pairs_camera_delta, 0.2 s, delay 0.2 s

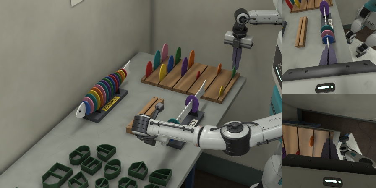R 459 -135 2216, 0 84 54, 89 25 -39, 3. L 88 167 1703, 33 26 91, 89 25 -39, 3. Base. Camera 2007, 0 -84 -54

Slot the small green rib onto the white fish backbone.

R: position x=-2 y=-17 z=-13 rotation rx=+0.0 ry=-0.1 rz=+0.1 grip=-2 | L: position x=+0 y=+0 z=+0 rotation rx=+0.0 ry=+0.1 rz=+0.0 grip=-3 | base forward=+0 left=+0 turn_left=+0.0
